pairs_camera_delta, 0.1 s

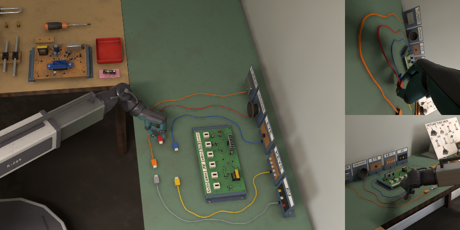R -50 82 1562, 14 91 38, 98 -18 7, 0, tips 14 36 121, 16 65 123, 7 31 72, -8 28 66, -17 30 58. Base. Camera 1396, 7 -53 -84

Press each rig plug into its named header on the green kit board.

position x=+7 y=-6 z=-10 rotation rx=+8.4 ry=+2.9 rz=-1.7 thumb thumb_x=+1 thumb_y=+7 thumb_z=-2 index index_x=+1 index_y=-6 index_z=-1 middle middle_x=+0 middle_y=+1 middle_z=-1 ring ring_x=+0 ring_y=-1 ring_z=-1 little little_x=+0 little_y=+1 little_z=-1 | base forward=+0 left=+0 turn_left=+0.0
